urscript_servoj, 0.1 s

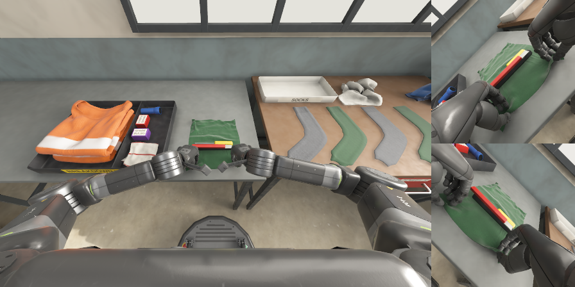R joints 48 40 -74 129 20 -84 69, 374 -86 15, 0 1 -100, 98 21 0, 0, tips 16 42 122, 21 56 125, 4 55 124, -12 52 122, -27 54 109. L joints 38 39 -66 130 16 -86 62, 369 93 15, 2 -1 -100, -98 21 -2, 9, tips 15 -34 125, 21 -58 126, 4 -58 125, -13 -57 122, -28 -61 109. Torso joints 282. Base. Head 0 52. Camera 88 0 562, 58 0 -82, 0 -100 0
servoj([0.8298, 0.6943, -1.2997, 2.2435, 0.3420, -1.4710, 1.1956]) # right
rq_move(255) # right
set_thumb([0.016, 0.042, 0.122]) # right
set_index([0.021, 0.056, 0.125]) # right
set_middle([0.004, 0.055, 0.124]) # right
set_ring([-0.012, 0.052, 0.122]) # right
set_little([-0.027, 0.054, 0.109]) # right
servoj([0.6716, 0.6862, -1.1485, 2.2773, 0.2752, -1.5002, 1.0869]) # left
rq_move(231) # left
set_thumb([0.015, -0.034, 0.125]) # left
set_index([0.021, -0.058, 0.126]) # left
set_middle([0.004, -0.058, 0.125]) # left
set_ring([-0.013, -0.057, 0.122]) # left
set_little([-0.028, -0.061, 0.109]) # left
set_torso([0.282])
set_base([0.000, 0.000, 0.0000])
set_head([0.0017, 0.9079])

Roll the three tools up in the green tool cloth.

servoj([0.8298, 0.6940, -1.3000, 2.2422, 0.3427, -1.4704, 1.1951]) # right
set_thumb([0.017, 0.056, 0.116]) # right
set_index([0.020, 0.045, 0.121]) # right
set_middle([0.005, 0.052, 0.123]) # right
servoj([0.6664, 0.6870, -1.1525, 2.2723, 0.2644, -1.4937, 1.0892]) # left
rq_move(255) # left
set_thumb([0.015, -0.040, 0.125]) # left
set_index([0.021, -0.052, 0.126]) # left
set_middle([0.004, -0.053, 0.126]) # left
set_ring([-0.013, -0.051, 0.122]) # left
set_little([-0.028, -0.055, 0.109]) # left
